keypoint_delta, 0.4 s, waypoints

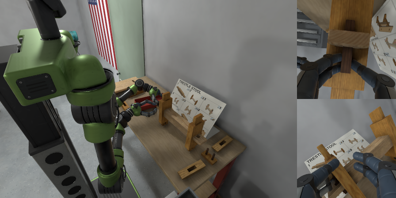R 23 605 768, 99 -4 11, 12 46 -88, 26, tips 0 -22 146, 12 21 147, -12 21 147. L 87 652 877, 49 30 -82, 85 2 52, 12, tips 0 14 144, 12 -15 146, -12 -15 146. Base. Camera 833, -1 57 82, 100 2 0

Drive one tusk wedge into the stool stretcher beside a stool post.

R500500500500502496499498504t500499500i500501500m500500500 L500510500496498497503498502t500501500 B500500500
